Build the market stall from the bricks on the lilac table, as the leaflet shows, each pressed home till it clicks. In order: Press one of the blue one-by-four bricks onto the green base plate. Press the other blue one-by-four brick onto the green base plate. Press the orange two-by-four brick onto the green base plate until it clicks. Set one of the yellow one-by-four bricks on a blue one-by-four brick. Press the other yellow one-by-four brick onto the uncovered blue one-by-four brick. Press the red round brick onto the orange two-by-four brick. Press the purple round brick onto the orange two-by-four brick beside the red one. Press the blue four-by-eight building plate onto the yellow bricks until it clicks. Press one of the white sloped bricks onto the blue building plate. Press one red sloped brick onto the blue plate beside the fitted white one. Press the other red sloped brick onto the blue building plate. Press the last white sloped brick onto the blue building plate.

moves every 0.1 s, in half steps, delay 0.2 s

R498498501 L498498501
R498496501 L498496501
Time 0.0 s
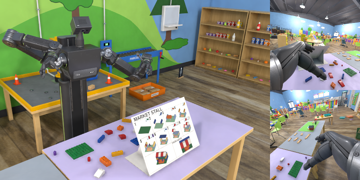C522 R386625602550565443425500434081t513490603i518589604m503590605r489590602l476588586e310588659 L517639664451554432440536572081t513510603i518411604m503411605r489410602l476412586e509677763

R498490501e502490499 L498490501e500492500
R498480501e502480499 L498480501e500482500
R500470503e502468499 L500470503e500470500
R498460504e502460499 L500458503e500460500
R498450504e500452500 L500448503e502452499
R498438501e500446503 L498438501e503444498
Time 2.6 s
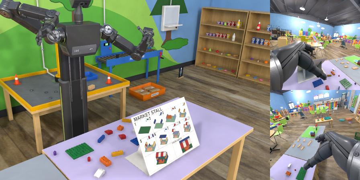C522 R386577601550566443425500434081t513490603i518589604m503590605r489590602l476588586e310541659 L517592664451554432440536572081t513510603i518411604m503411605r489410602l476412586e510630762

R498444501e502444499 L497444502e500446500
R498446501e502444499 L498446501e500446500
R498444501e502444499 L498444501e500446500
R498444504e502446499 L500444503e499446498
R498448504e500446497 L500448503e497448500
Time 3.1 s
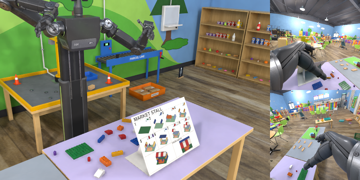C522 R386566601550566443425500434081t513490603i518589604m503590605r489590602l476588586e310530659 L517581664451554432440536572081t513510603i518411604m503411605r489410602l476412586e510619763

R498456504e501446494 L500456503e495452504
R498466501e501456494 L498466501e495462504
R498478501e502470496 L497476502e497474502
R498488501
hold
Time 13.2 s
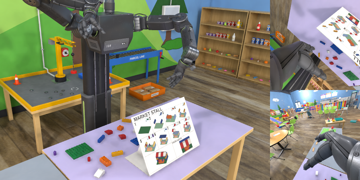C522 R458555536555566448431500428081t513490603i520589604m505590605r491538580l481545585e377517586 L555631596423560479464431437081t513510603i518411604m503410605r489410602l476412586e573555659

Rl501500496
Rr500500498l501500498 L507490510500496500500
Rr500500499 L524476522500492500500
Rr500500499 L544458537498486501500
L565440552498480501500
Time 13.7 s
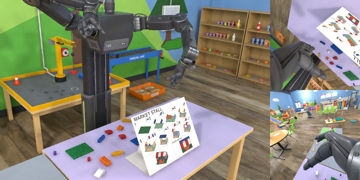C522 R458555536555566448431500428081t513489603i520589604m505590605r491533557l482532551e377517586 L556631597423560478465431436081t513510603i518411604m503410605r489410602l476412586e573555659

L578430560500476500500e521464576
L583424563500472500500e514452574
L576428561500474500500e505444561
L564440550500480500500e496444542
L543456536500486500500e495458524
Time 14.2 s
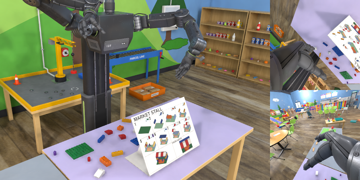C522 R458555536555565448431500428081t513489603i520589604m505590605r491533556l483532551e377517586 L569619605427560467474431432081t513510603i518411604m503410605r489410602l476412586e578548673

L524474520
hold
hold
hold
hold
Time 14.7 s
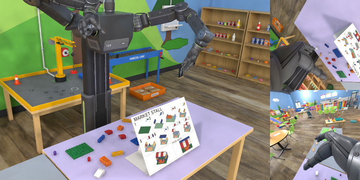C522 R458555536555565448431500428081t513489603i520589604m505590605r491533556l483532550e377517586 L578611612430559460481431430081t513510603i518411604m503410605r489410602l476412586e577540679

hold
R498506504e502510496 L498506504e499508496
R498518501e502522496 L498518501e499522496
R498534501e503536498 L498534501e499538496
R498550501e503546498 L498550501e500552497
R500564503e504554495 L500564503e502560496
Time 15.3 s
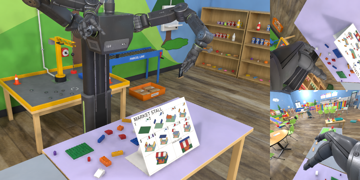C522 R458557536555565448431500428081t513489603i520589604m505590605r491533556l483532550e377520586 L578614612430560460481431430081t513510603i518411604m503410605r489410602l476412586e577543679

R500566503e503556493 L500566503e502562496
R498560504e504556495 L500560503e500560497
R497554502e503554498 L500554503e500556497
R497550502e502552499 L498550504e499554498
R498550501e502552499 L497550502e499554498
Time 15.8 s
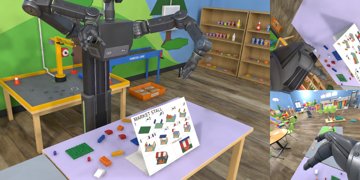C522 R459569536555566448431500428081t513489603i520589604m505590605r491533556l483532550e377529585 L578625612430560460481431430081t513510603i518411604m503410605r489410602l476412586e577553679

R500552503e503552498 L498552501e500556497
R500552503e502552499 L498552501e499556496
R500552503e502552499 L500552503e500554497
R498550501e502552499 L500552503e500554497
R497550502e502552499 L500550503e500554497
